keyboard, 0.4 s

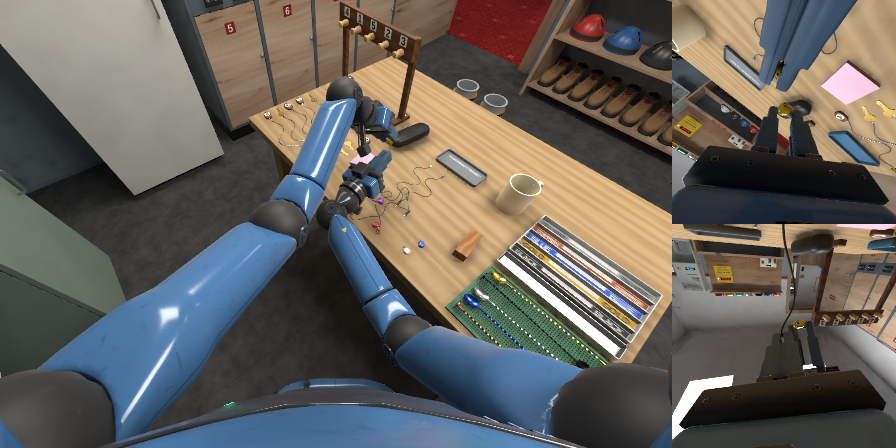R 130 538 578, 63 -11 77, -74 24 63, 4. L 144 526 647, 57 74 35, -80 40 45, 20. Camera 686, 0 83 56, 100 0 0

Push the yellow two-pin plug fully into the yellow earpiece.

R> x3 L> x20
